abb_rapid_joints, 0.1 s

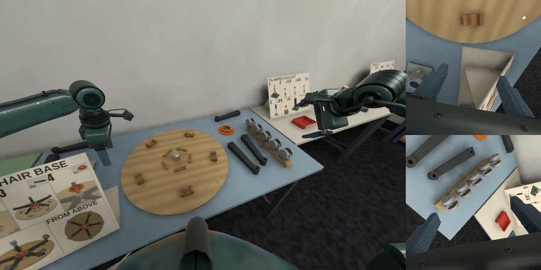R joints 126 79 -120 113 -104 60 -52, 512 -384 308, 62 0 -78, 78 0 62, 110. L joints 92 58 -90 102 88 -101 -24, 445 315 231, -7 16 -99, -93 -36 1, 77. Torso joints 423. Base. Camera 114 -3 581, 77 -3 -64, -4 -100 0
T_ROB_R: MoveAbsJ [125.6,78.6,-119.6,112.9,-104.5,60.5,-51.6], vmax, fine, tool0;
T_ROB_R: g_MoveTo 110.0;
T_ROB_L: MoveAbsJ [92.1,57.6,-89.5,102.4,88.0,-101.1,-24.4], vmax, fine, tool0;
T_ROB_L: g_MoveTo 77.0;
Set_torso [423.2];
Set_base [0.0,0.0,0.0];

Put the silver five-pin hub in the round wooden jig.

T_ROB_R: MoveAbsJ [125.6,78.6,-119.7,112.8,-104.4,60.5,-51.7], vmax, fine, tool0;
T_ROB_L: MoveAbsJ [92.1,57.5,-89.5,102.5,88.0,-101.1,-24.3], vmax, fine, tool0;
Set_base [8.7,32.4,-2.4];
